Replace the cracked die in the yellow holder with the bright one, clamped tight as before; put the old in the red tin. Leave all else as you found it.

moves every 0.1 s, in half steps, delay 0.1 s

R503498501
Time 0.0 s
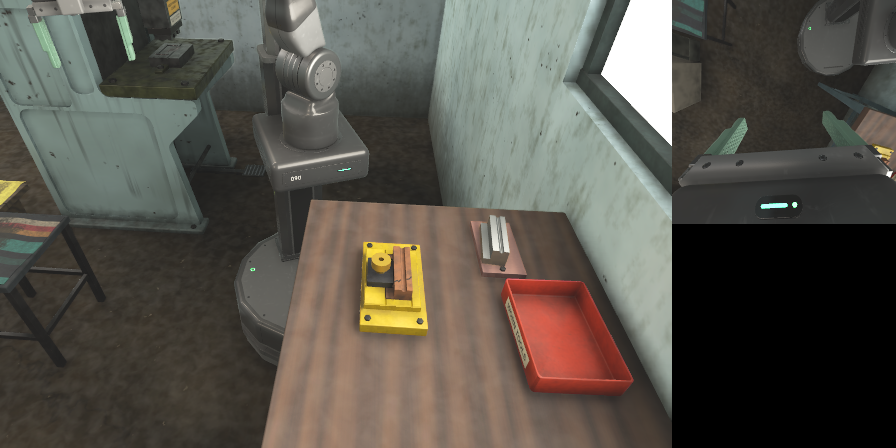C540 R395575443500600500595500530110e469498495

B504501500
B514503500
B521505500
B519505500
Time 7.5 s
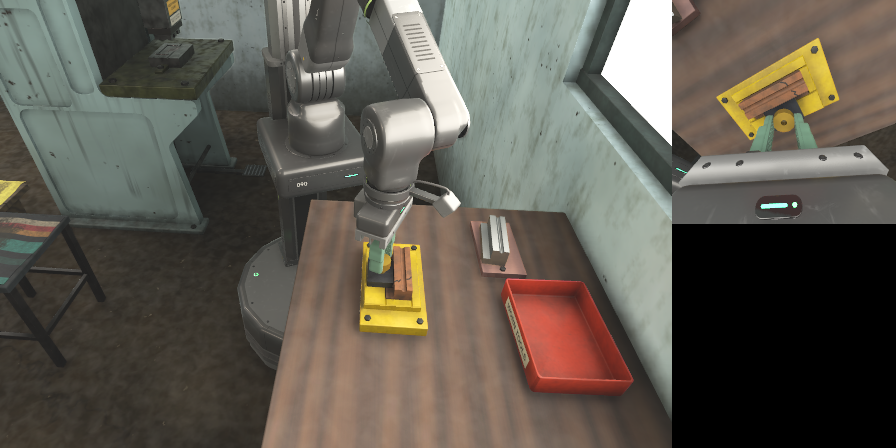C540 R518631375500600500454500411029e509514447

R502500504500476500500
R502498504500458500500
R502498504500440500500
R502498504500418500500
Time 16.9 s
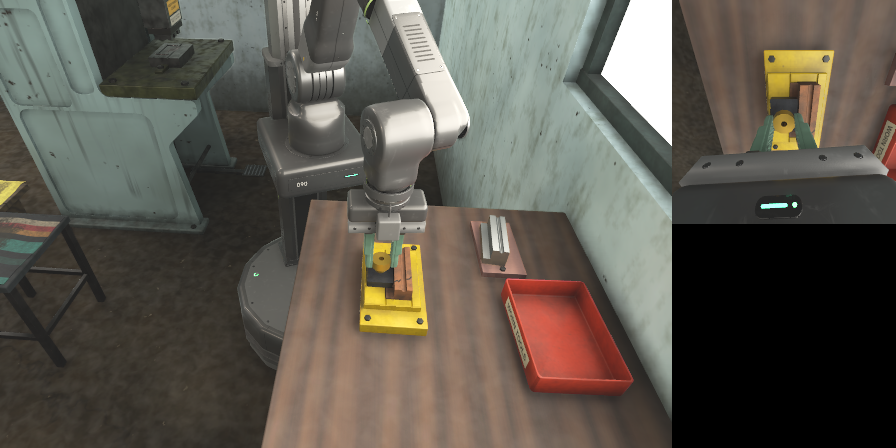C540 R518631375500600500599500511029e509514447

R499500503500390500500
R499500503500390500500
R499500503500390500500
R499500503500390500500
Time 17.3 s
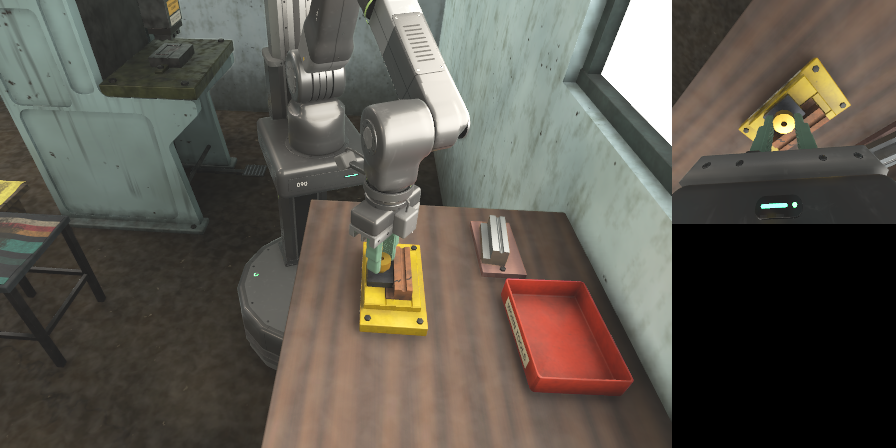C540 R518631375500600500559500581029e509514447

R499500503500390500500
R499500503500390500500
R499500503500390500500
R499500503500390500500
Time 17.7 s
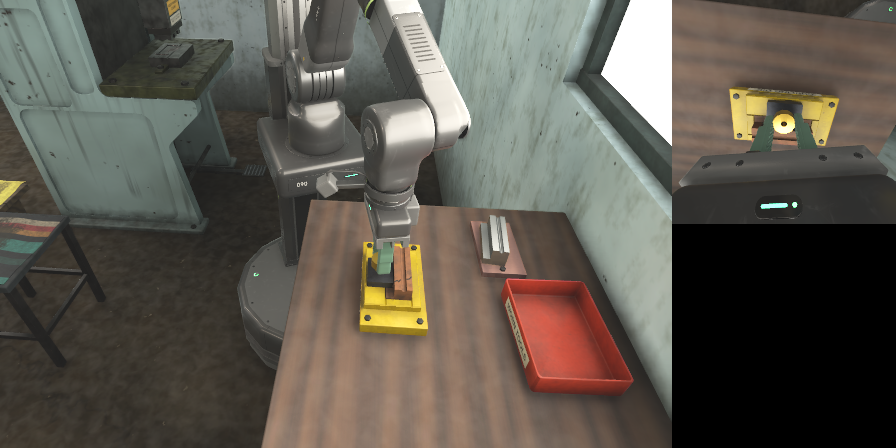C540 R518631375500600500480500598029e509514447

R499500503500390500500
R499500503500390500500
R499500503499394498500
R499500503499410498500
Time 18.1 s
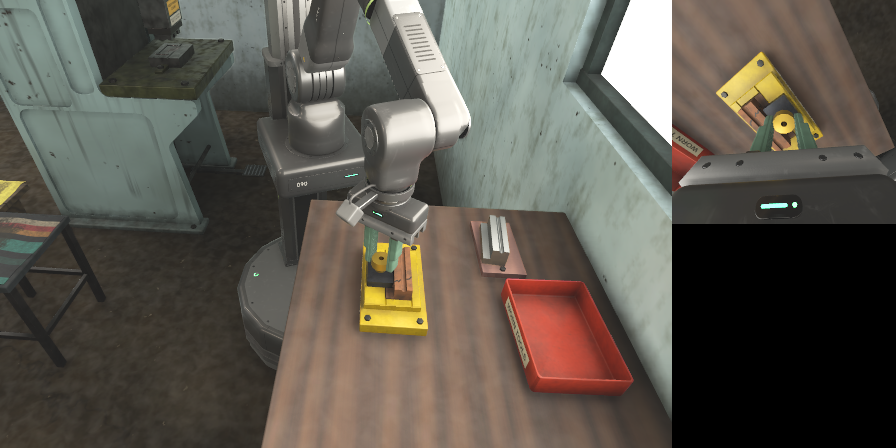C540 R518631375500600500410500543029e509514447

R499500503499430498500
R499500503499460498500
hold
R499500503499498498500
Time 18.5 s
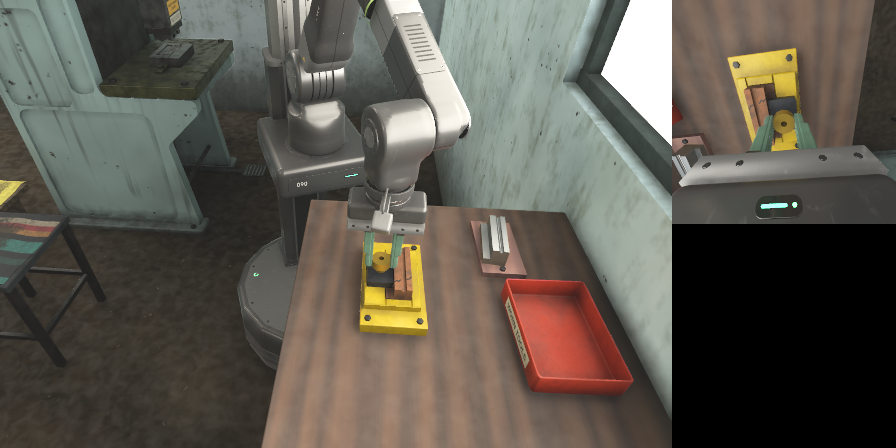C540 R518631375500600500401500511029e509514447

hold
R499500503499502498511
hold
hold
hold
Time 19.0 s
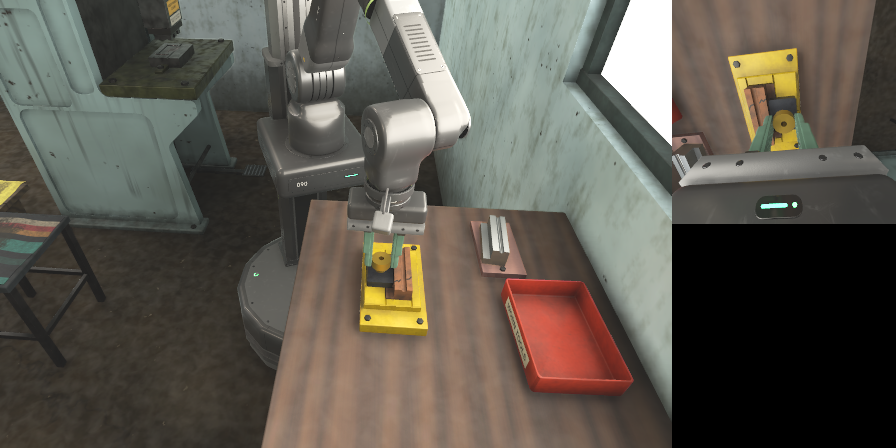C540 R518631375500600500401500511039e509514447

R500498500500504500500
R500498500500528500500
R501498502500556500500
R499498503500582500500
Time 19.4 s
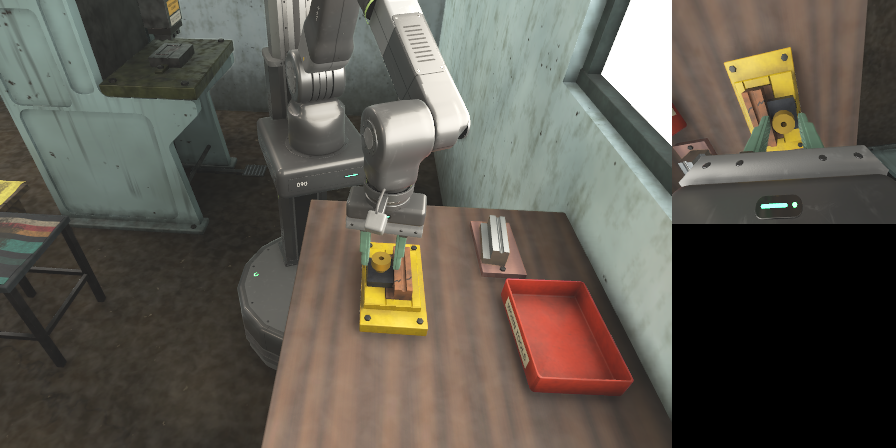C540 R518631375500600500405500532040e509514447

R499498503500600500500
R500498500500608500500
R500498500500610500500
R499498503500610500500
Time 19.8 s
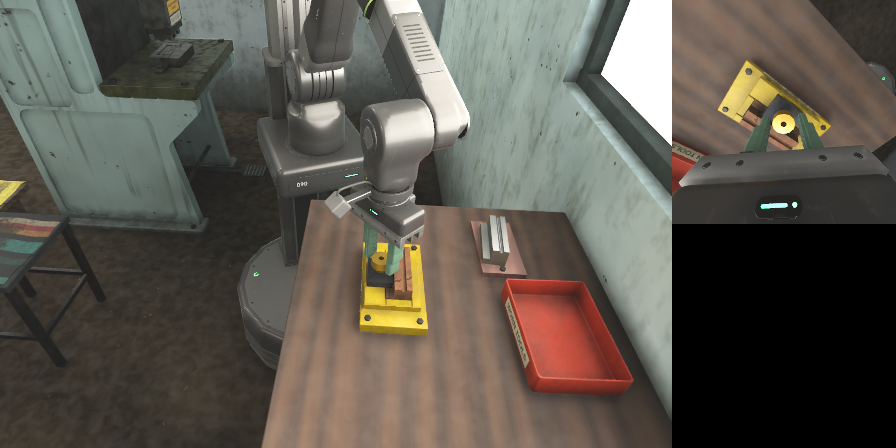C540 R518631375500600500447500585040e509514447

R499498503500610500500
R501498502500610500500
R500500500500610500500
R498500501500610500500
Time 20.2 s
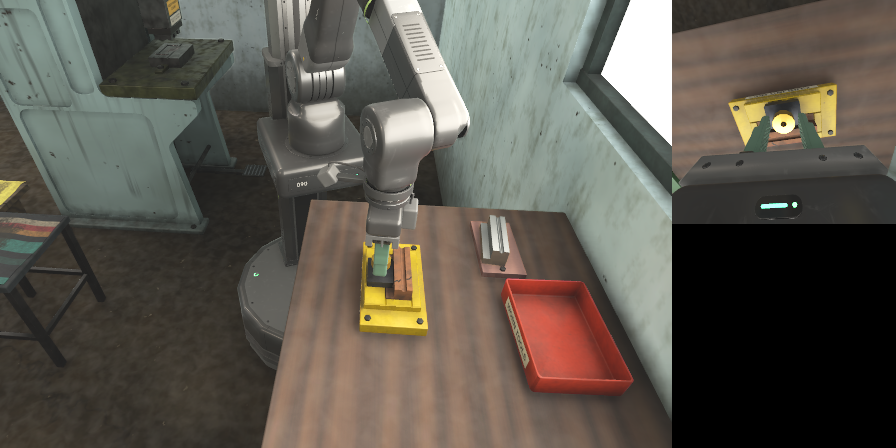C540 R518631375500600500537500593040e509514447

R499498503500610500500
R499498503500610500500
R501500502500610500500
R501500502500610500500
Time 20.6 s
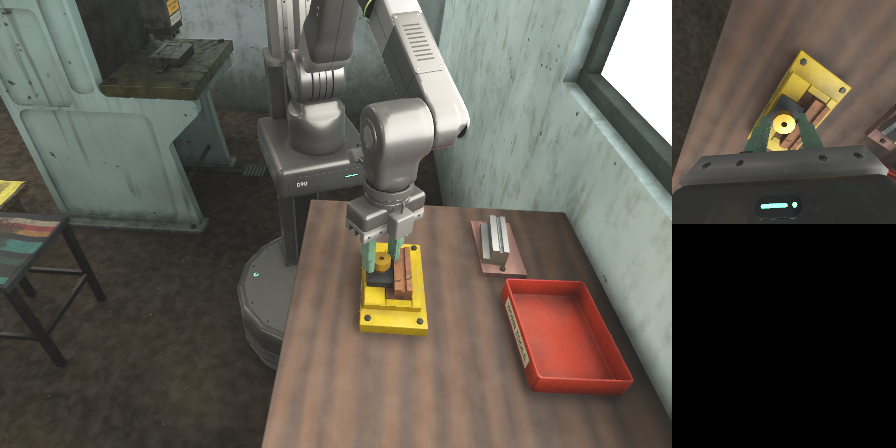C540 R518631375500600500594500535040e509514447

R501498502500610500500
R499498503500610500500
R498498501500610500500
R498498501500610500500
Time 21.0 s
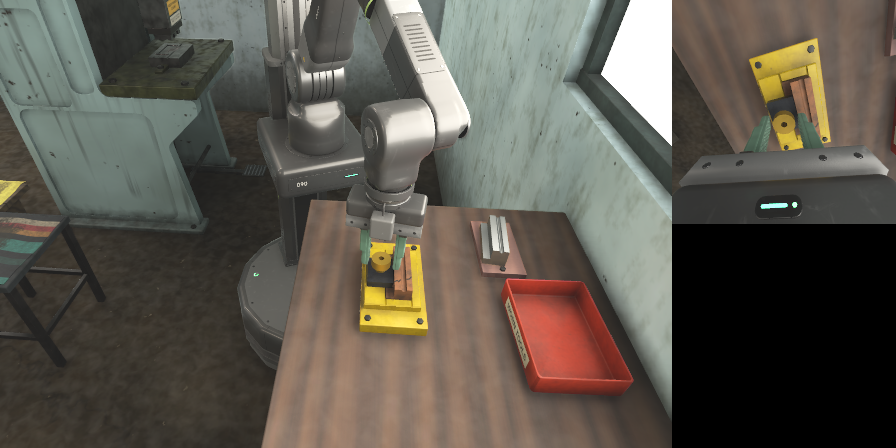C540 R518631375500600500593500464040e509514447

R499498503500610500500
R501498502500610500500
R501500502499610498500
R499500503499610498500
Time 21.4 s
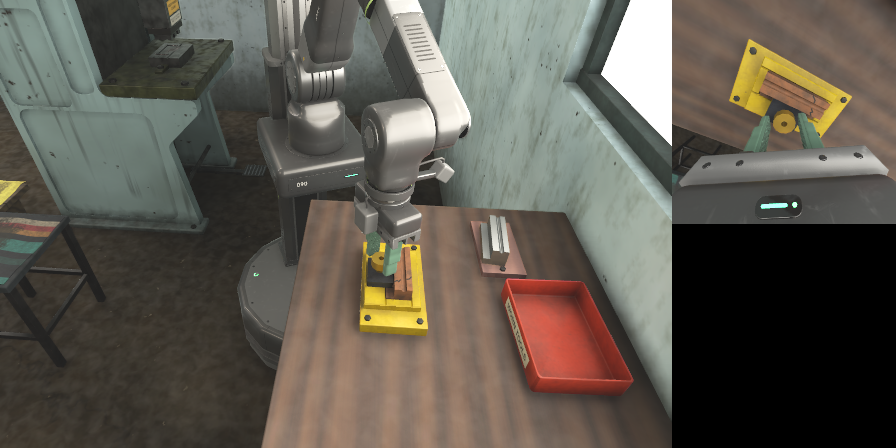C540 R518631375500600500526500403040e509514447

R499498503500610500500
R500498500500610500500
R500498500500606500500
R499498503500590500500
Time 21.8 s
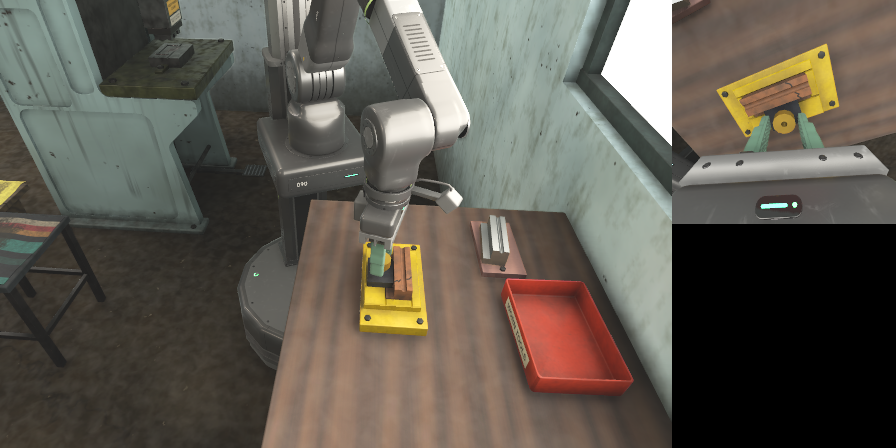C540 R518631375500600500455500410040e509514447

R499498503500570500500
R499500503500540500500
hold
hold
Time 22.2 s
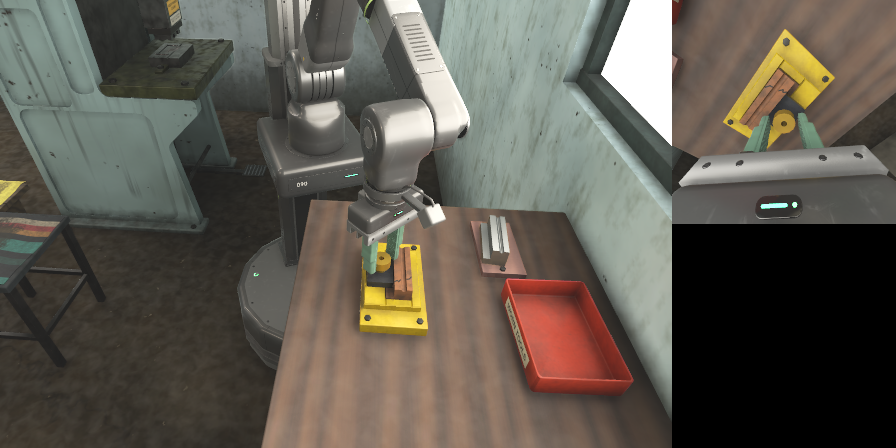C540 R518631375500600500422500437040e509514447

R500498500500500500460
hold
hold
R499498503
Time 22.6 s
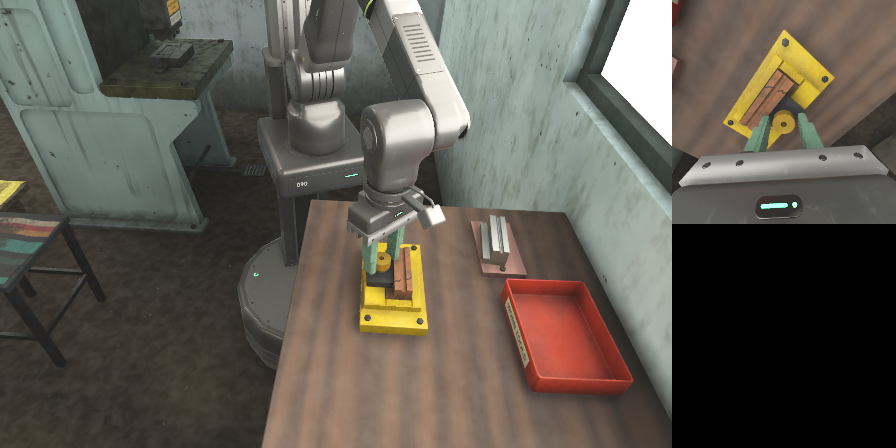C540 R518631375500600500422500438039e509514447

hold
hold
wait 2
R499498503500472500500
R499498503500442500500
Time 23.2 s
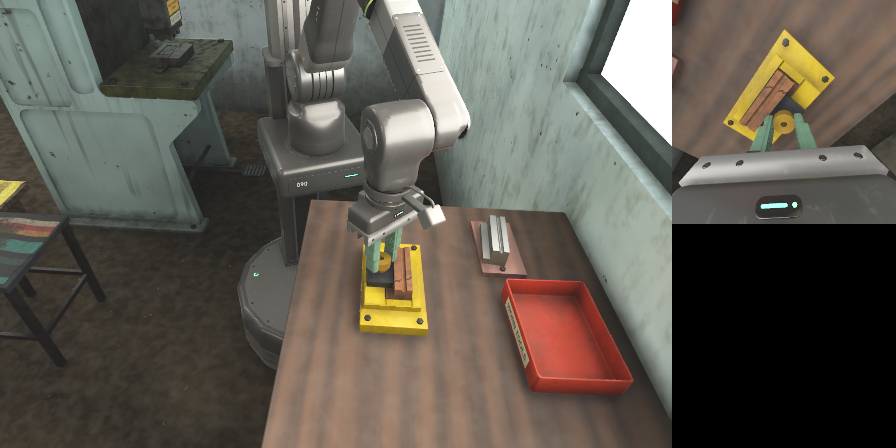C540 R518631375500600500424500435029e509514447

R499498503500416500500
R499498503500398500500
R499498503500392500500
R499498503500390500500
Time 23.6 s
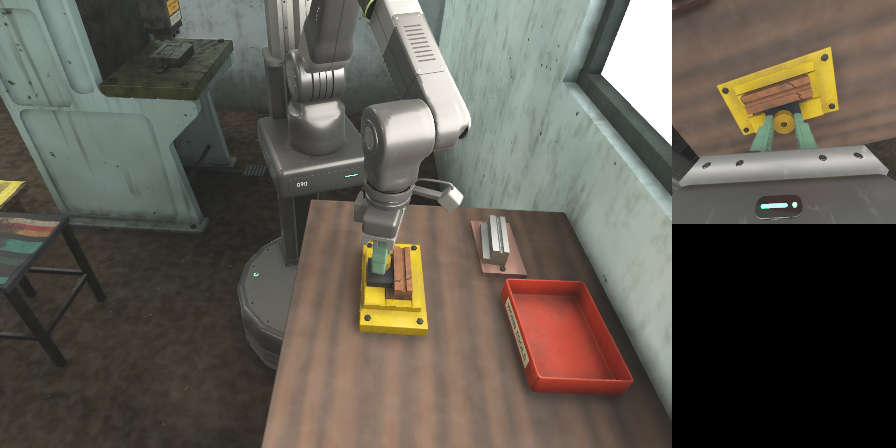C540 R518631375500600501480501402029e509514447

R499498503499390498500
R499498503499390498500
R499498503500390500500
R499498503500390500500
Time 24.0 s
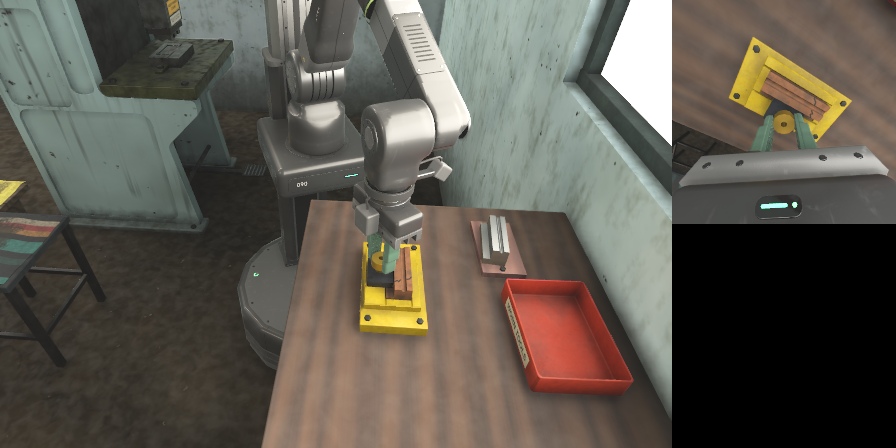C540 R518631375500600500567500426029e509514447

R499498503499390498500
R499498503500390500500
R499498503500390500500
R499498503499390498500
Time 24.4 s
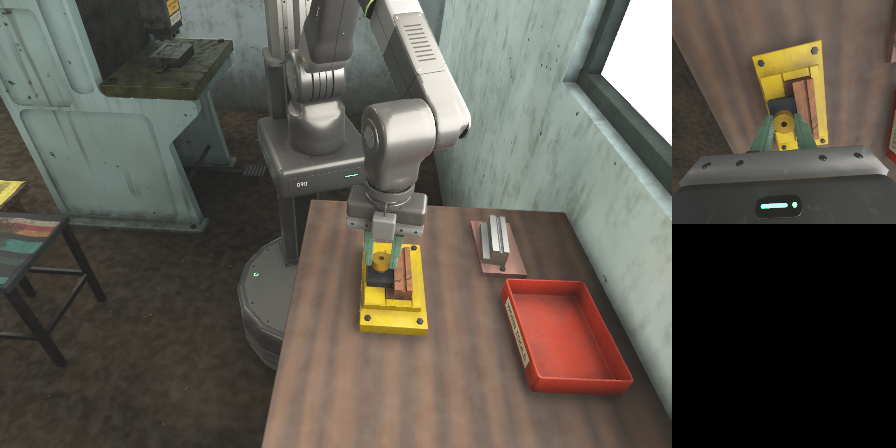C540 R518631375500600500599500490029e509514447

R499498503500390500500
R499498503500390500500
R499498503500390500500
R499498503500390500500
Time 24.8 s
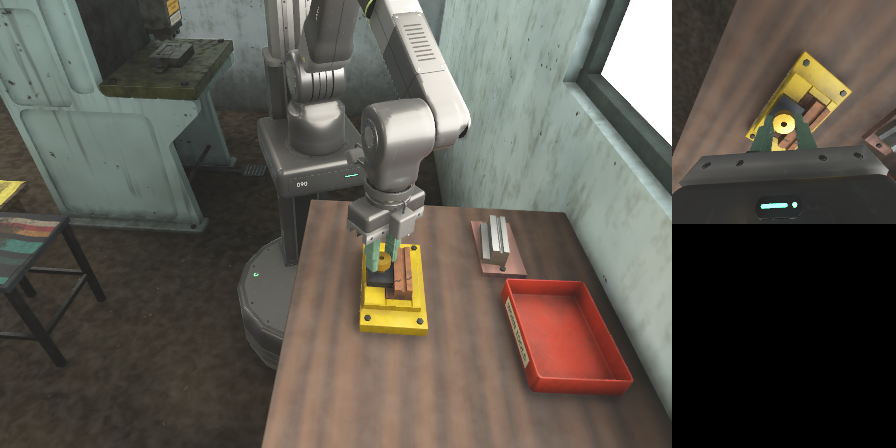C540 R518631375500600500574500567029e509514447

R499498503500390500500
R499498503500390500500
R499498503500390500500
R499498503500390500500
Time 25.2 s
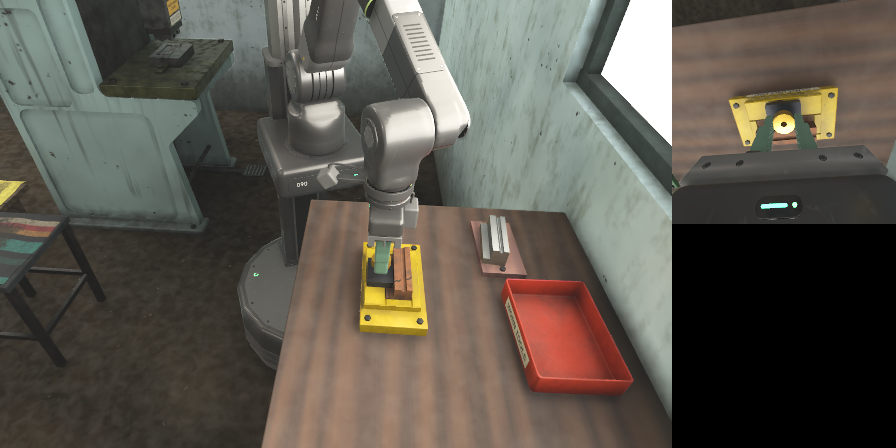C540 R518631375500600500501500600029e509514447

R499498503500390500500
R499498503500390500500
R499498503500390500500
R499498503500394500500
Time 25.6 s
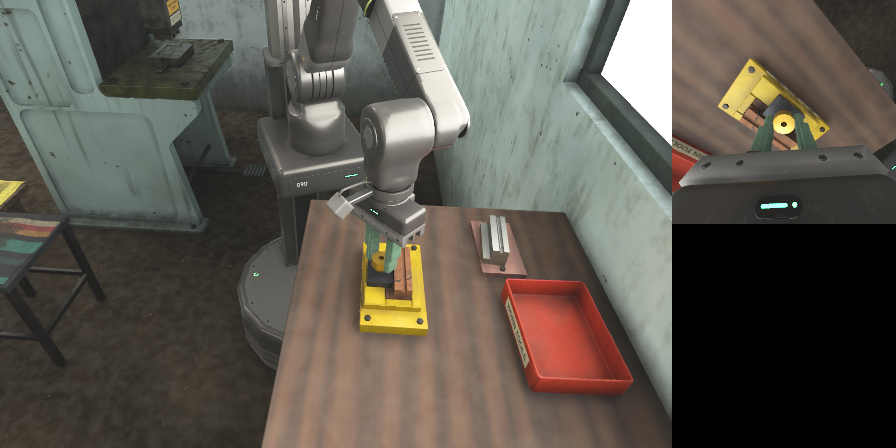C540 R518631375500600500426500568029e509514447

R499498503500408500500
R499498503500430500500
R499498503500460500500
hold
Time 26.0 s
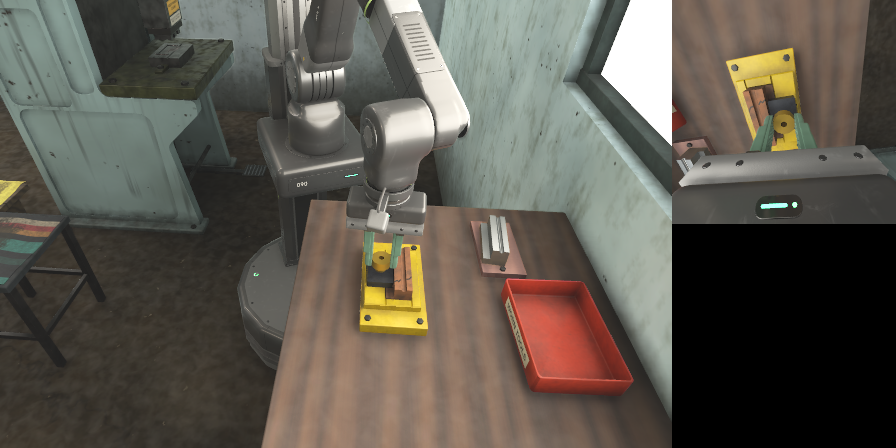C540 R518631375500600500401500513029e509514447

hold
hold
R499498503500500500511
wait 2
R499498503500502500500
